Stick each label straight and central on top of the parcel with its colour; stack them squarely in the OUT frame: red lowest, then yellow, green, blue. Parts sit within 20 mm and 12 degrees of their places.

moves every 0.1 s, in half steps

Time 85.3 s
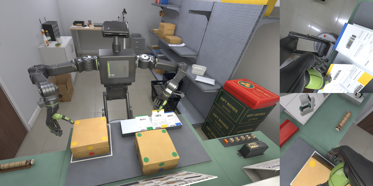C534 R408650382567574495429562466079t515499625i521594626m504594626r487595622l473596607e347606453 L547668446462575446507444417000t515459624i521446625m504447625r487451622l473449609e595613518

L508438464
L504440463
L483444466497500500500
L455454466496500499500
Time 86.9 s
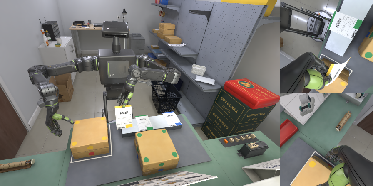C534 R408650382567574495429562466079t515499625i521594626m504594626r487595622l473596607e347606453 L483635413466562430503426433000t515459624i521446626m504447625r487452621l473449609e562603461

L395482465487500498500
L394486467487500498500
L395492465488500499500
L395498465488500499500
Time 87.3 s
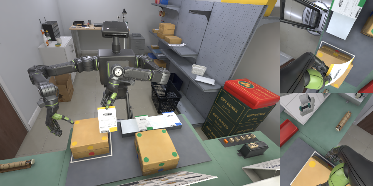C534 R408650382567574495429562466079t515499625i521594626m504594626r487595622l473596607e347606453 L460632405467557425502420440000t515459624i521446626m504447625r487452621l473449609e541599451

L398508468488500499500e400476479
L404516469490500498500e406460490
L425518474490500498500e423464498
L447516482491502499500e444486500
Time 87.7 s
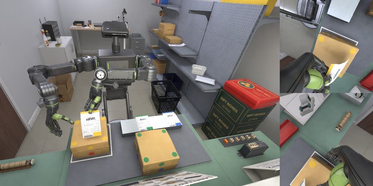C534 R408650382567574495429562466079t515499625i521594626m504594626r487595622l473596607e347606452 L441635399468552421500417445000t515459624i521446626m504447625r487452621l473449609e521592448

L474508492
L496502499499500502500
hold
hold
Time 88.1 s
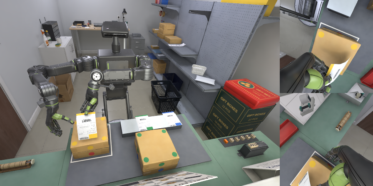C534 R408650382567574495429562466079t515499625i521594626m504594626r487595622l473596607e347606452 L435636397468550420500415447000t515459624i521446626m504447625r487452621l473449609e517592448

hold
hold
L501514506
R505498503 L503532510500498500500
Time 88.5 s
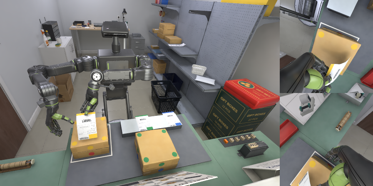C534 R408650382567574495429562466079t515499625i521594626m504594626r487595622l473596607e347606452 L435637397468550420500415447000t515459624i521446626m504447625r487452621l473449609e517592448

R520500502504498501500 L503540520500496500500
R538500502506498502500 L498538528502498501500
R558502504510498502500 L495534531503500502500
R571504506512498504500 L496534534506500502500
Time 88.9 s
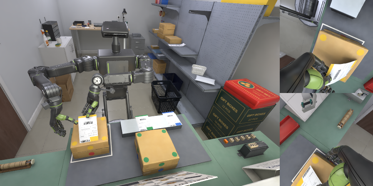C534 R413650382567574498429563468079t515499625i521594626m504594626r487595622l473596607e352606447 L435645401469550420501415447000t515459624i521446626m504447625r487452621l473449609e518596447

R579504506514496505500 L494534533509500501500
R580506508514496505500 L494534530513500502500
R575508508510498502500 L493536527518500505500
R564512510507500500500 L497538522524500507500
